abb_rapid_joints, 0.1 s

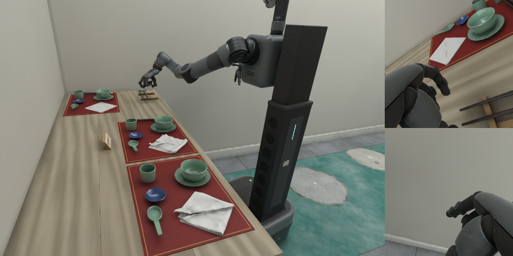R joints 15 34 -25 114 5 -93 63, 565 -259 877, 0 0 -100, 86 -51 0, 69, tips 17 -13 122, 29 101 125, 6 44 75, -13 41 66. L joints 45 35 -26 57 12 -102 103, 658 452 876, 0 0 -100, 9 -100 0, 29, tips 17 -15 108, 27 -78 109, 6 -44 75, -13 -40 67. Torso joints 640. Base. Camera -818 1029 1319, 76 -49 -42, -52 -85 5
T_ROB_R: MoveAbsJ [15.1,34.4,-24.8,113.8,5.2,-93.3,63.4], vmax, fine, tool0;
T_ROB_R: g_MoveTo 68.6;
T_ROB_R: Set_thumb [17.2,-12.7,121.9];
T_ROB_R: Set_index [28.5,100.9,125.1];
T_ROB_R: Set_middle [5.6,43.9,74.7];
T_ROB_R: Set_ring [-13.1,40.6,66.3];
T_ROB_L: MoveAbsJ [45.5,35.3,-26.5,57.4,12.0,-102.0,102.8], vmax, fine, tool0;
T_ROB_L: g_MoveTo 29.4;
T_ROB_L: Set_thumb [17.4,-14.8,108.0];
T_ROB_L: Set_index [26.8,-77.6,108.6];
T_ROB_L: Set_middle [5.6,-43.8,75.0];
T_ROB_L: Set_ring [-13.1,-40.2,66.9];
Set_torso [639.7];
Set_base [0.0,0.0,0.0];

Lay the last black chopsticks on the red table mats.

T_ROB_R: MoveAbsJ [15.0,34.3,-24.9,114.1,5.1,-93.4,63.4], vmax, fine, tool0;
T_ROB_R: g_MoveTo 69.4;
T_ROB_R: Set_thumb [17.2,-13.2,122.3];
T_ROB_R: Set_index [29.3,105.0,123.5];
T_ROB_R: Set_middle [5.6,44.2,74.1];
T_ROB_R: Set_ring [-13.3,40.6,65.6];
T_ROB_L: MoveAbsJ [45.1,35.5,-26.3,58.1,12.0,-102.3,102.9], vmax, fine, tool0;
T_ROB_L: g_MoveTo 29.6;
T_ROB_L: Set_thumb [17.4,-14.6,108.0];
T_ROB_L: Set_index [26.5,-77.6,108.6];
T_ROB_L: Set_middle [5.6,-43.8,75.2];
T_ROB_L: Set_ring [-13.2,-40.2,67.0];
Set_base [40.9,-0.4,-1.0];
